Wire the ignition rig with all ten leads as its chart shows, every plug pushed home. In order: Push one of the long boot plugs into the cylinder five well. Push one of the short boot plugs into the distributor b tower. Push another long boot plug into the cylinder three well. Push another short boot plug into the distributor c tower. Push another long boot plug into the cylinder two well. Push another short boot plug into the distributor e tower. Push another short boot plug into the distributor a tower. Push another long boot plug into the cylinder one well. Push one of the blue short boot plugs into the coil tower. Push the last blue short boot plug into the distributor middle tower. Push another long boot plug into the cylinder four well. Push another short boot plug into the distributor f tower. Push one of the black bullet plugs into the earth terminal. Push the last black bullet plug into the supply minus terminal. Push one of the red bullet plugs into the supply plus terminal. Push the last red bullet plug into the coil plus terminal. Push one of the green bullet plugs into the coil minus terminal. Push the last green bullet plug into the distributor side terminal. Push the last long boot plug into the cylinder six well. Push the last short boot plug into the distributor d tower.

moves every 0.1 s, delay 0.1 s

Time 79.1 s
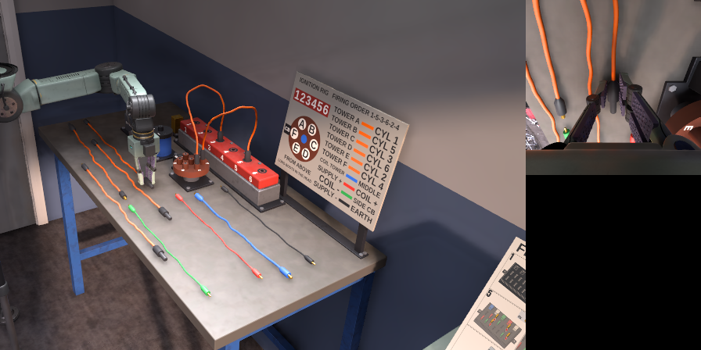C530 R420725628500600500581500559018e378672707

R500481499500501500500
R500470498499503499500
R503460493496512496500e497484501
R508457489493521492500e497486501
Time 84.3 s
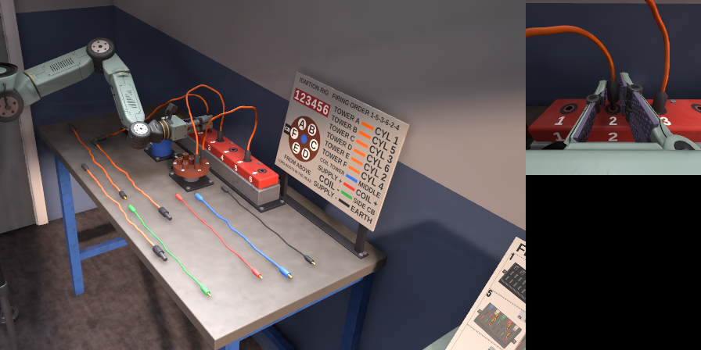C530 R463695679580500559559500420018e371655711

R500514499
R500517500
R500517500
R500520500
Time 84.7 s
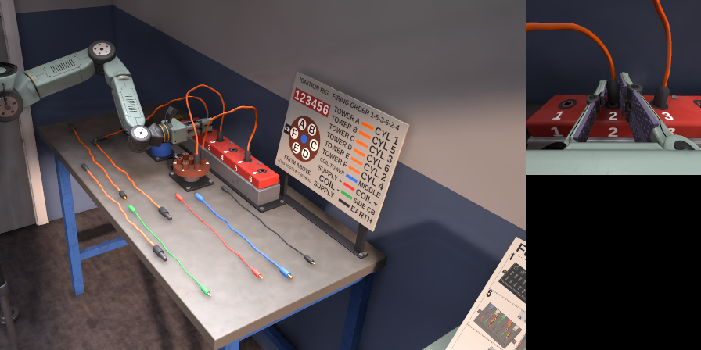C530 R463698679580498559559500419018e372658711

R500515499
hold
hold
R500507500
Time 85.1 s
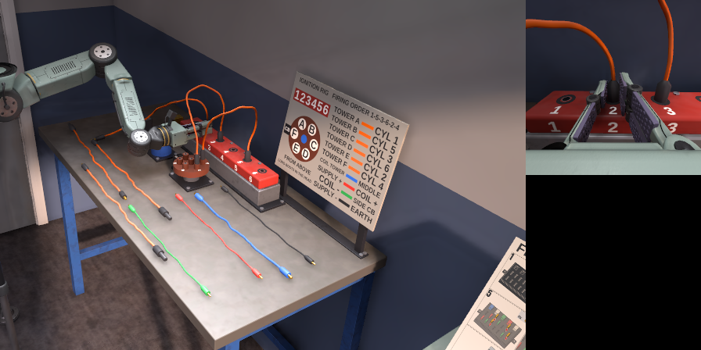C530 R463700679580498559559500420018e372659711

R500503500
R500500500
R500499499
R500498499
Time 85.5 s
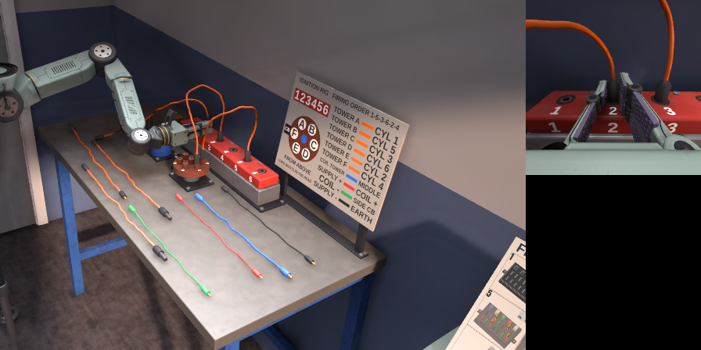C530 R463700679581500559559500419018e372658711

hold
hold
R499499499500500500510
R499500499500500500508
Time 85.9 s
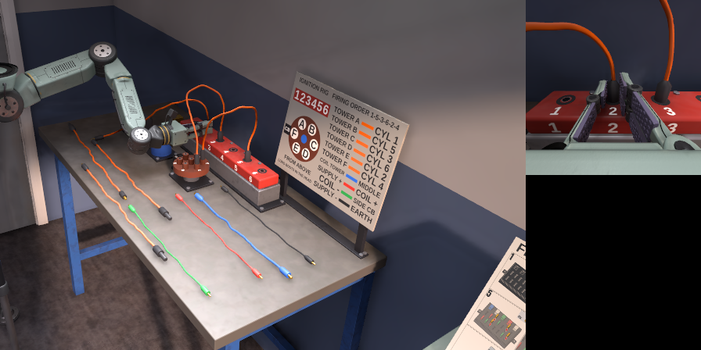C530 R463700680580500559559500420018e372658711

hold
hold
hold
hold
R500500500
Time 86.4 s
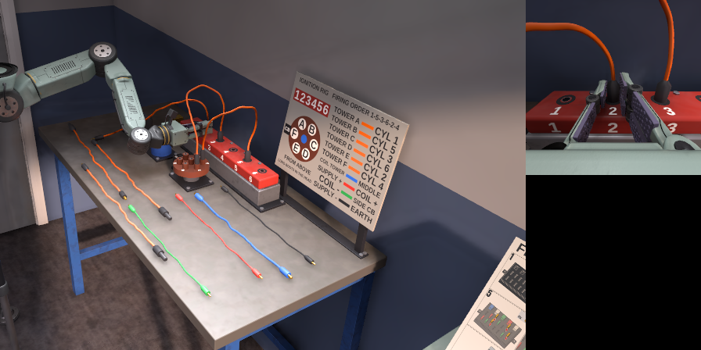C530 R463700679581500559559500419025e372658711

hold
hold
hold
hold
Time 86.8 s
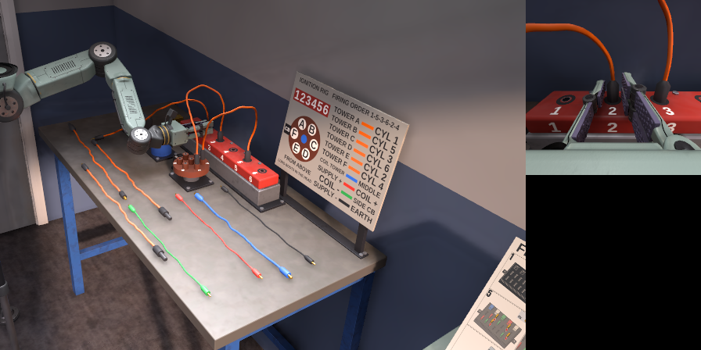C530 R463700679581500559559500419027e372658711

hold
hold
hold
hold
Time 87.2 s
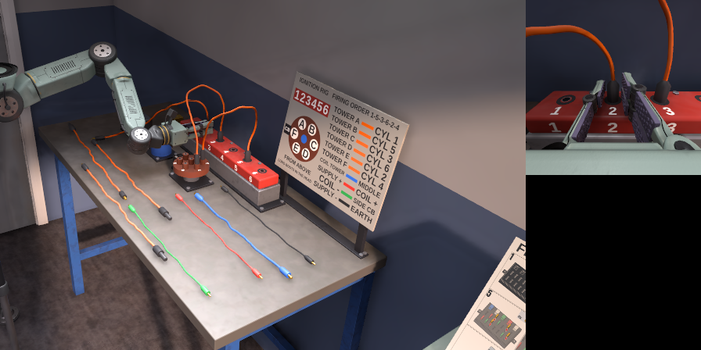C530 R463700679581500559559500419027e372658711

hold
R497497498
R493495495
R485495490e500494497
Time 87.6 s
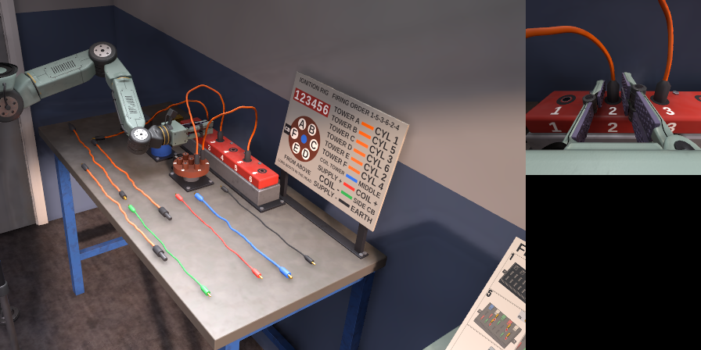C530 R462699679581500559559500419027e372657711

R477497484e502495495
R465498474e505497492
R456499468e508500489
R458500466499500501500e510487477
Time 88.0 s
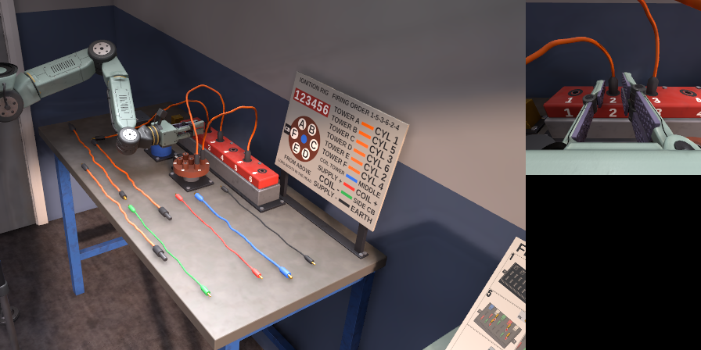C530 R451698670581500559559500419027e373656708

R467501469498498504500e510467462
R481502471493494511500e509474466
R494505474488491519500e507495482
R501508480484489524500e506508495
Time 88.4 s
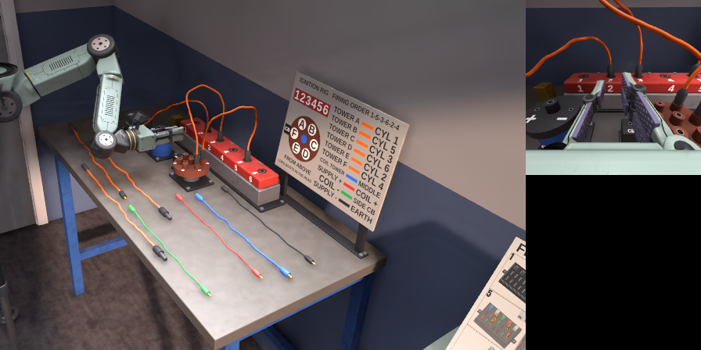C530 R439699657578512562562501422027e377648697

R501507486482489525500
R497505493482492525500
R491504499482495526500e493500514
R481502505483499527500e484490522
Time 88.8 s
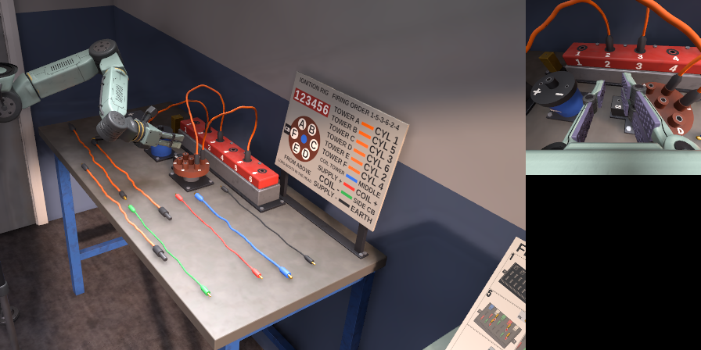C530 R439701652557554562571506430027e377651700

R472499510485504527500e479493531
R462498516487509526500e474502540
R455497521488512524500e470507544
R450496524491515522500e461500545
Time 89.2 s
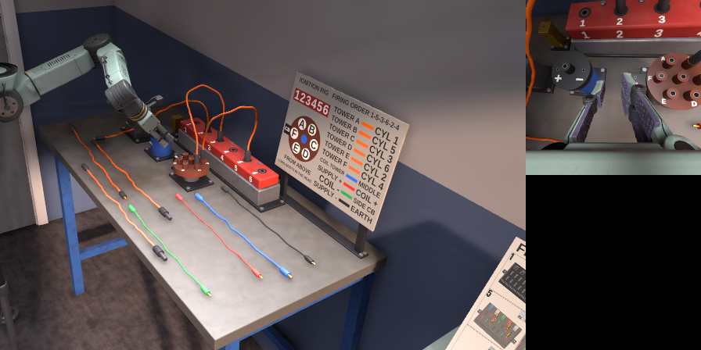C530 R426701657535583544561516422027e366650715

R448496526493517519500e455494542
R447497528495518516500e453500540
R446497530496518515500e452506538
R445499533497518514500e444501534
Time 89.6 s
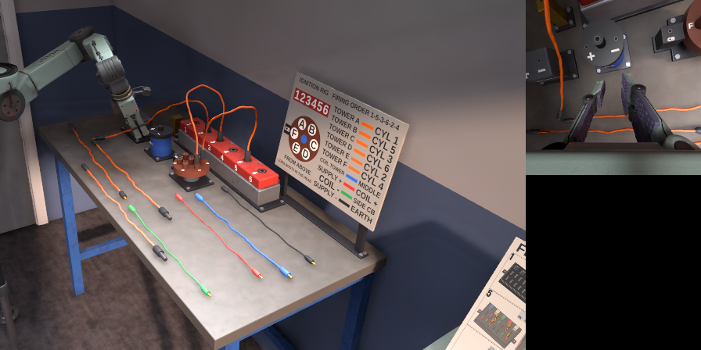C530 R404699667522594528535519408027e346650732

R447501534497518513500e440502531
R450504535497517512500e435502526
R452507536495516513500e434511524
R454511538492514513500e430514519
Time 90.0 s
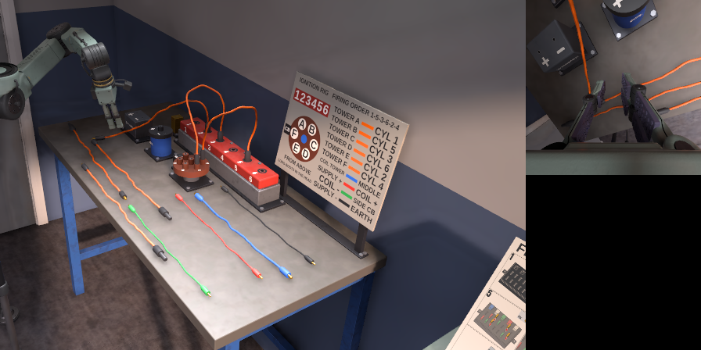C530 R382699680511598518508517402027e319652743

R458516538490512513500e430515514
R464523534490509511500e438514507
R472528528492505508500e453523505
R482527519496502504500e471522503
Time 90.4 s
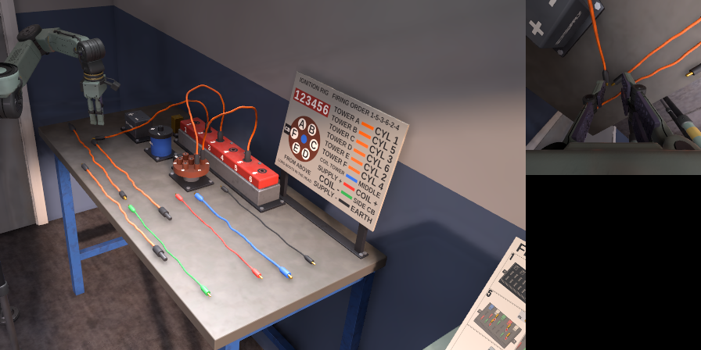C530 R366707694498600503490502401027e293660747

R491522510e485516502
R497514503e495506501
R499508501
hold
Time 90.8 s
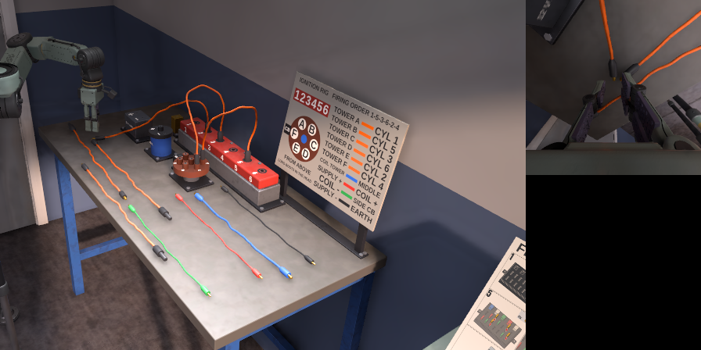C530 R362715698496600500489500401027e289665747

R500501500
hold
hold
R507503501495497498500
R514507501491495497500
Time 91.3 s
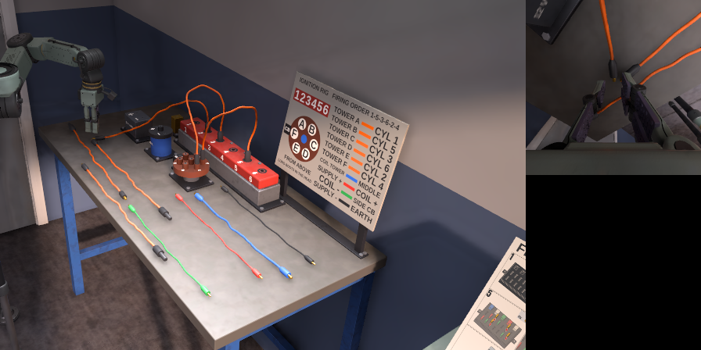C530 R362715698496600500489500401027e289666747

R518511501490495496500
R519513500492495496500
R514513499495497498500
R511512498e505506502
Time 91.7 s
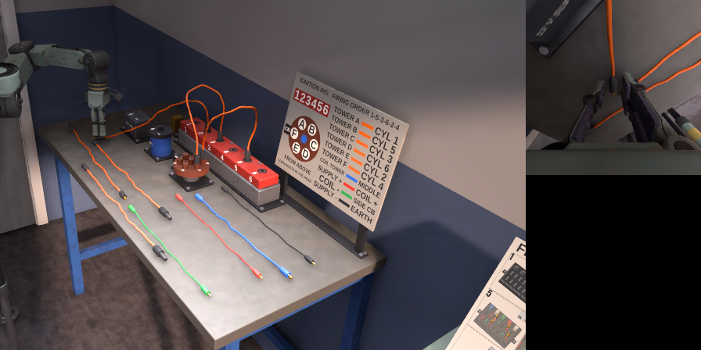C530 R369720699502599487497487401027e290674748

R506510498
R502507499
R497503500
R494501500
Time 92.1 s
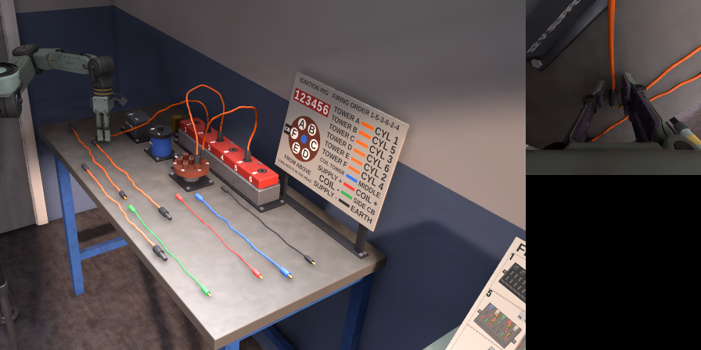C530 R371724698502599486497486401027e291675748

R493500500
R493500500
hold
hold
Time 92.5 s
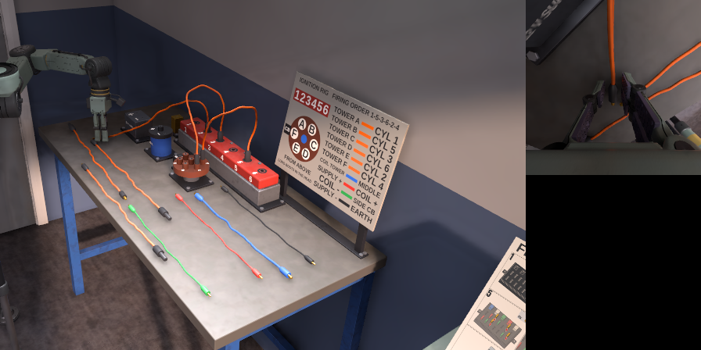C530 R369724698502599486497486401027e288676748

R500501500
hold
R500500500500500500473
hold
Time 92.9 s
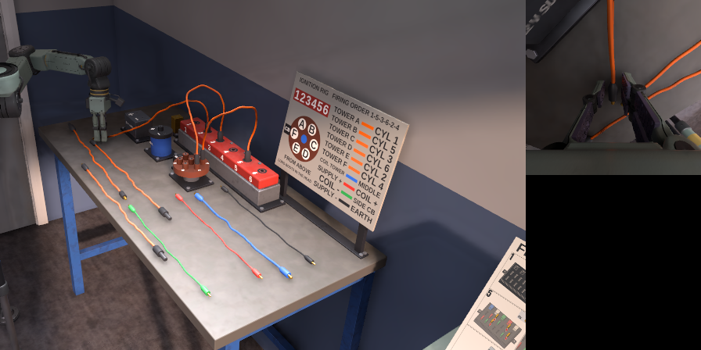C530 R369724698502599486497486401027e288676748

hold
hold
hold
hold
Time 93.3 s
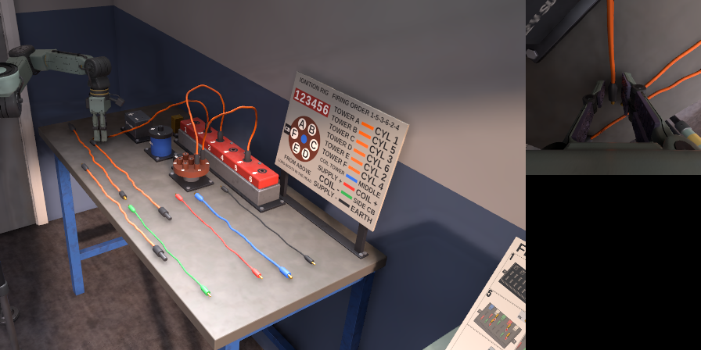C530 R369724698502599486497486401024e288676748

hold
hold
hold
hold
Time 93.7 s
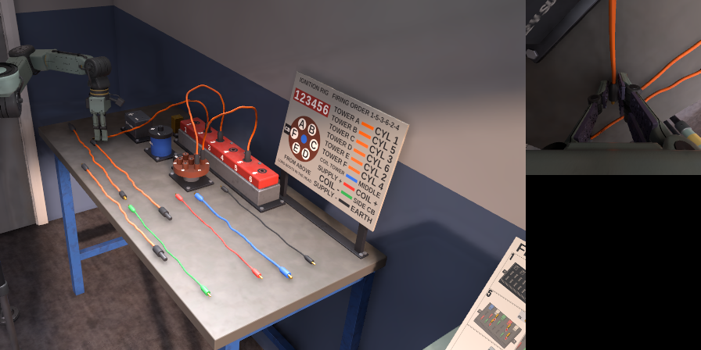C530 R369724698502599486497486401015e288676748

hold
hold
R500497500
R500491500
R503481500500499499500
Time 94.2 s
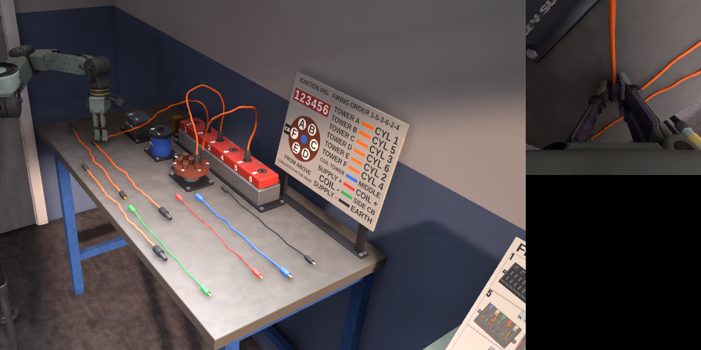C530 R369723698502599486497486401014e288675748

R508471498500498497500e506485499
R522465492498495492500e510486500
R537463485495492487500e515490501
R548467480490489485500e522497501
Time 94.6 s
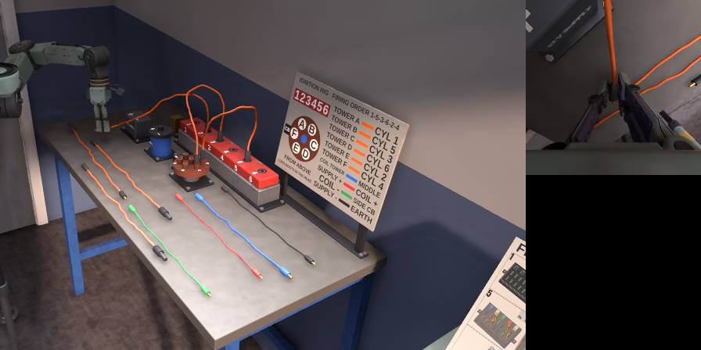C530 R375711696510598485501485401014e292670748

R554471476487488485500e526503502
R555476473485489486500e530508501
R555478471485490486500e532507499
R554480468487491486500e534507498
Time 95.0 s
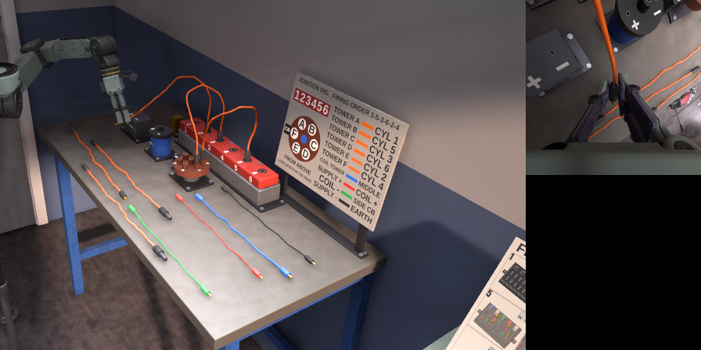C530 R397699686532590472512467406014e305671749

R554480465488491485500e535507497
R553482462490493483500e535505495
R549484462493495480500e531503494
R544485462497497477500e528503494
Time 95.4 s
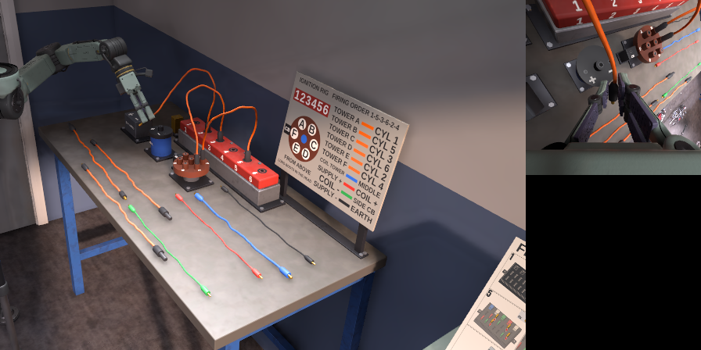C530 R419691672554576464513451414014e320672747

R537487464500499475500e524505494
R528491467502501474500
R519495473504504474500
R510498478506508473500
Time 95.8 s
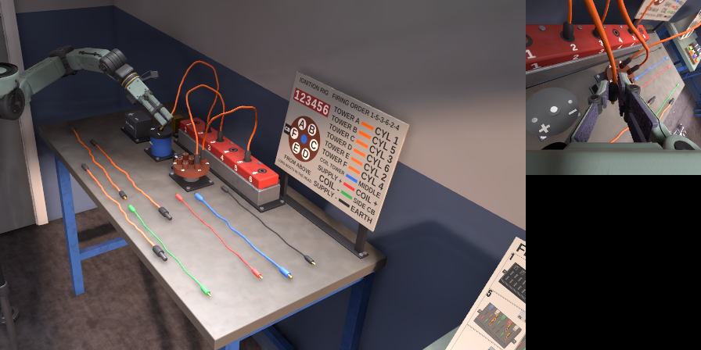C530 R434686659577554466496451413014e328676745

R502501482507511472500
R495504487509514473500
R491507489511518474500
R491510491513519478500
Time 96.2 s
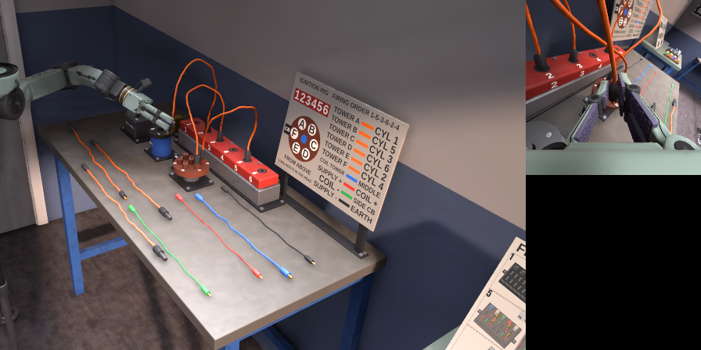C530 R434687652586527457465469412014e323690746

R494513491514519482500
R505517485512516487500
R516520479509511492500
R523518476505506496500
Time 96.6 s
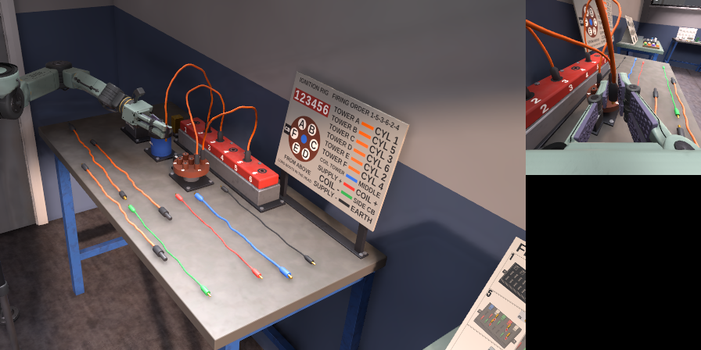C530 R434693646578517440440496420014e324687746

R524512479
R518506485
R512503490
R507502495
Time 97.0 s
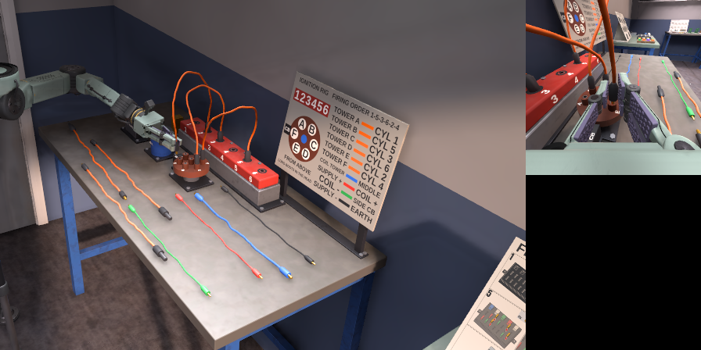C530 R443698639576517438437500422014e335691742

R505501497
hold
hold
hold
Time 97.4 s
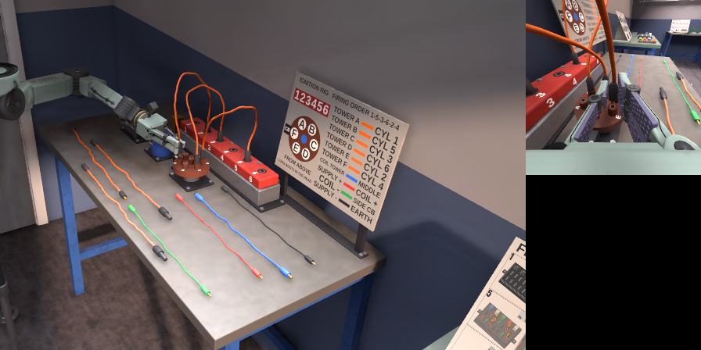C530 R445698637577517438437500422014e336691742

hold
hold
R500502500
R500504500
R500506500
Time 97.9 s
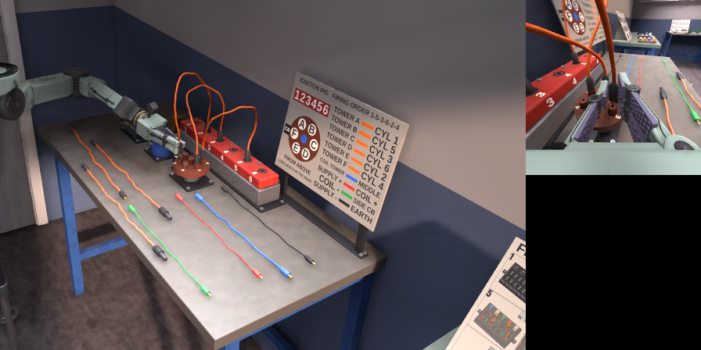C530 R445699637577517438437500422014e336692741

R500507500
R500507500
R500507500
hold
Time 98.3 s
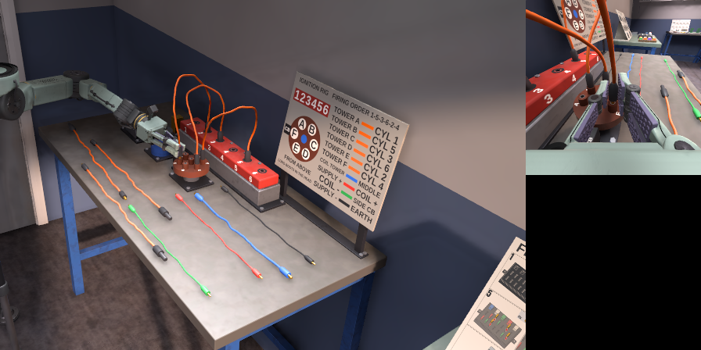C530 R445701638577517438437500422014e336694741

R500504500
hold
hold
R500506500
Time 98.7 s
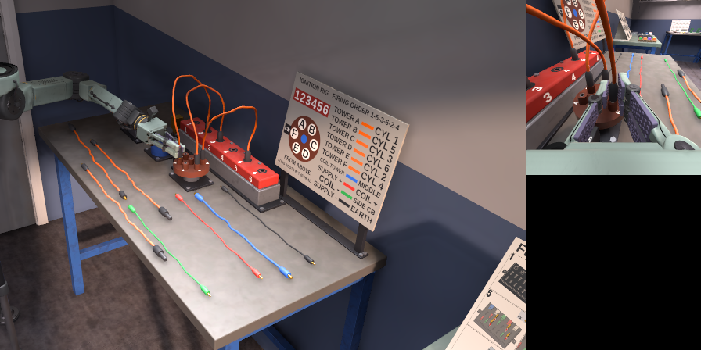C530 R445702638577517438437500422014e335695741

R500510500e499508499
R500513500e499511498
R500515500
R500513500501500503500
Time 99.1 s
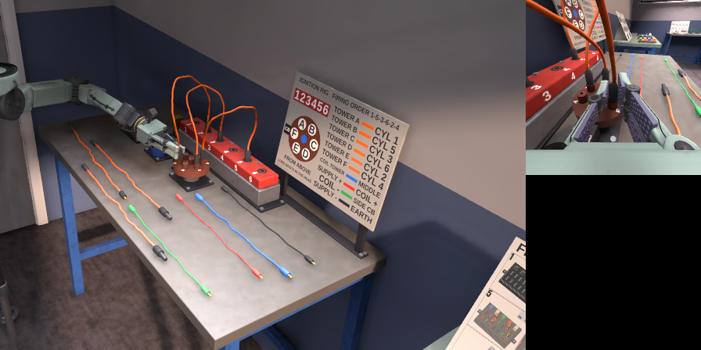C530 R444703638577515438437500422014e335700740

hold
R500511499
hold
hold
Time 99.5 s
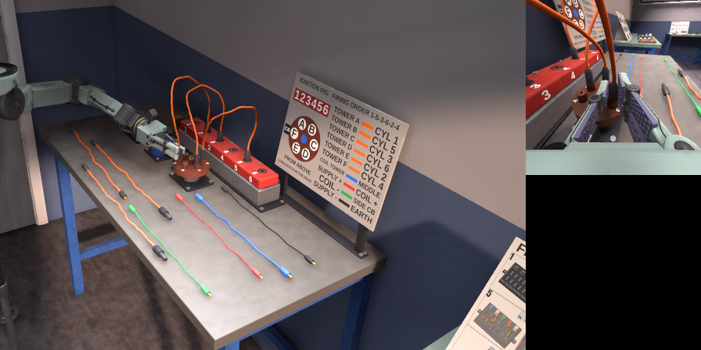C530 R444703638577515438437500422014e335700740

R500507500
R500503500
R500500500
R500499500
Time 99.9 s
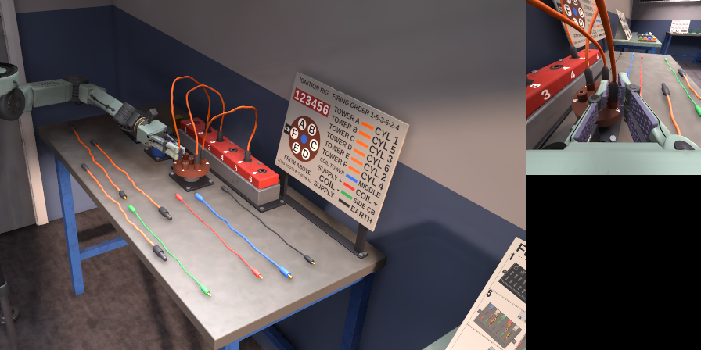C530 R445703638577517438437499422014e335697741

R500498500
hold
hold
R499499500500500499510
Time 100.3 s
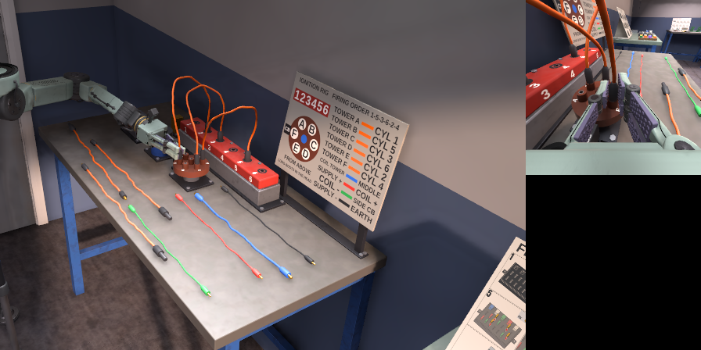C530 R445703637576518438437499422014e336695741

R499499500500500499509
hold
hold
hold
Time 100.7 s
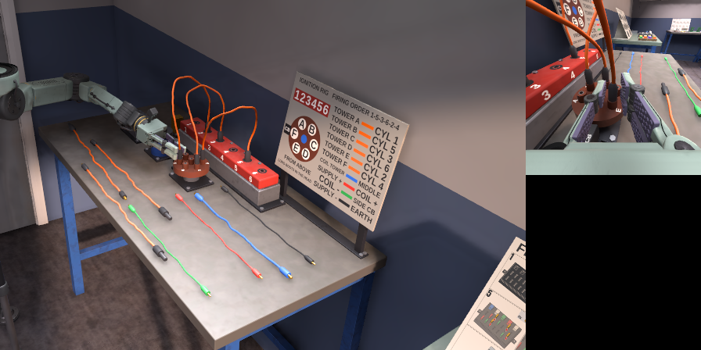C530 R444703637577518438437500422024e335696741

R500501500
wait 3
R499497501
R496493504
R488490510
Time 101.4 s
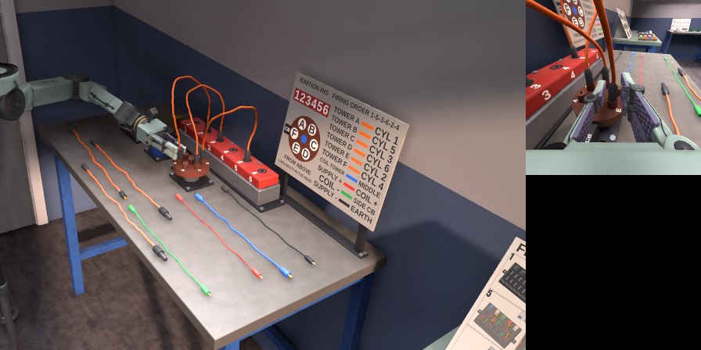C530 R444702638577518438437500422024e335695742

R480490516500499501500
R471492520498498505500
R467494519495495511500e464481513
R476500506492492519500e485489505
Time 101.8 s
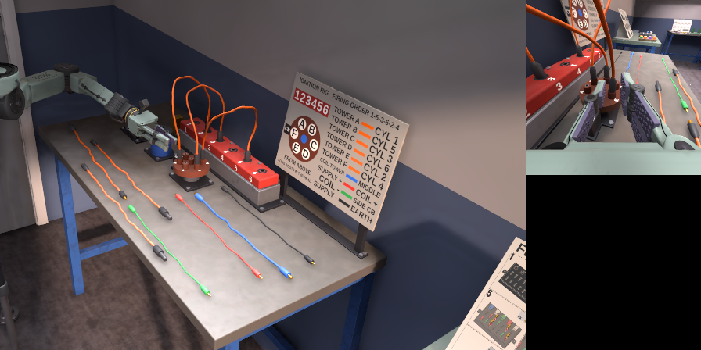C530 R433698645578521441441493420024e322688746

R488505491490489526500e512495497
R497509480489488529500
R500510478490486528500
R499509478490485527500
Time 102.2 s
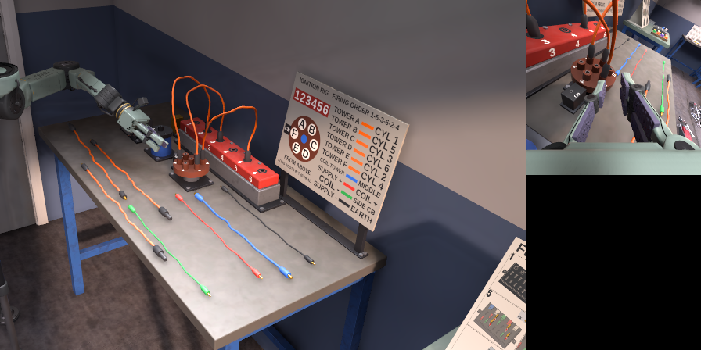C530 R430701639575542449464461415024e332686744

R498508480490483526500
R497507481491481525500
R495506482492480524500
R494504484492479522500
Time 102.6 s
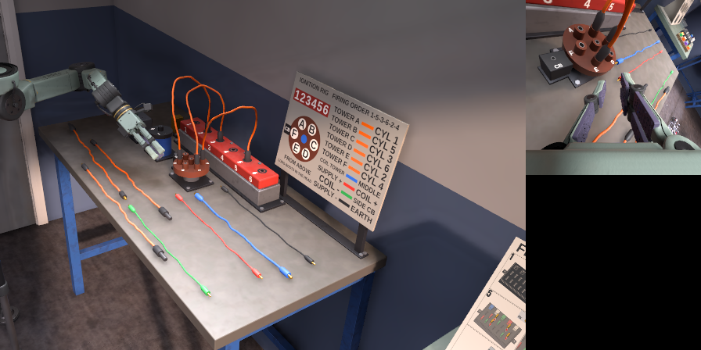C530 R429704631568562461504443418024e349683736

R493503486492478521500
R491503486492477520500
R490502486493476519500e529481474
R489502485494475518500
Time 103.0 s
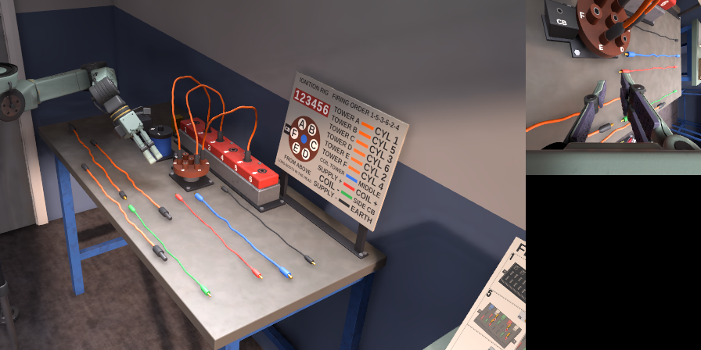C530 R425706626559576473546441434024e362677726

R489501485494475518500
R489501485494474517500
R488500485494473517500
R487499483495473516500e521487470
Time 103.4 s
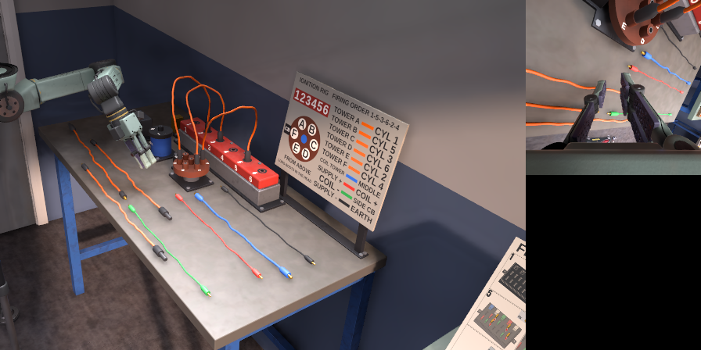C530 R421706619546588486580452463024e373672714

R487500482495473516500
R487501481496473516500
R487501480496472517500
R487502480497472517500e514492470
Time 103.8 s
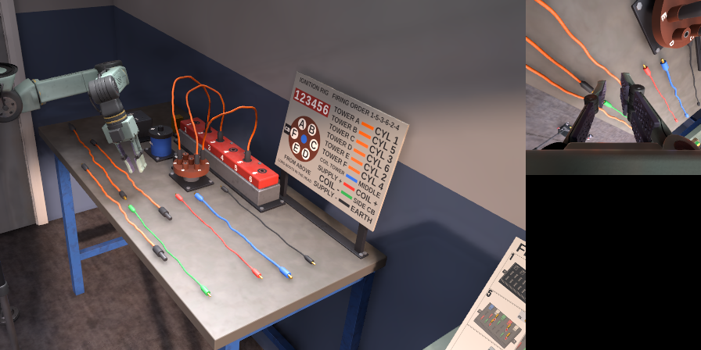C530 R415706611528596494596472502024e381669701

R487505480498472517500e510483472
R489510482500473517500e508486475
R490514484501475517500e509498475
R493518488501484512500e507508484
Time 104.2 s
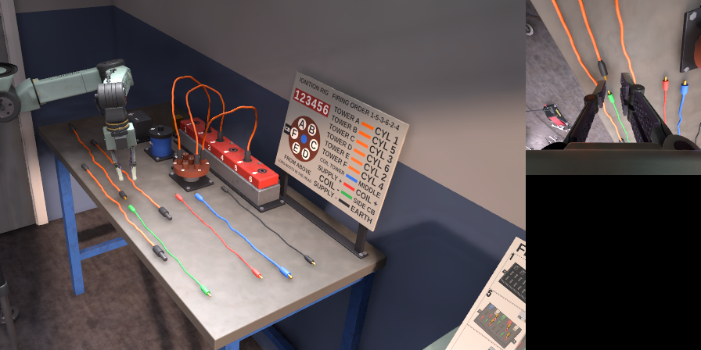C530 R410710603505600500592496540024e385665690

R496519493500493505500
R498514497
R499509499
R500504499500500500500
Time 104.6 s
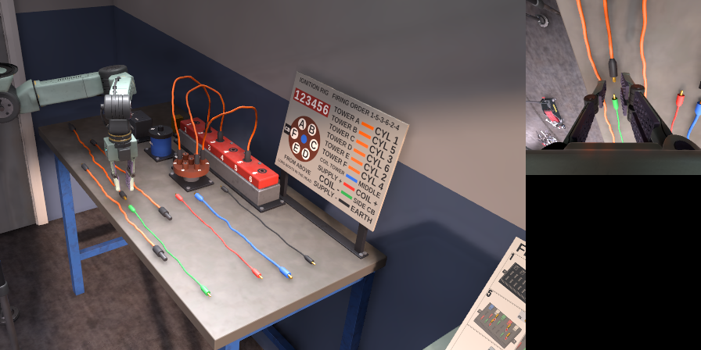C530 R409716601500600500589500545024e386668688

hold
hold
hold
R497505506500496500500
R494511512500492501500
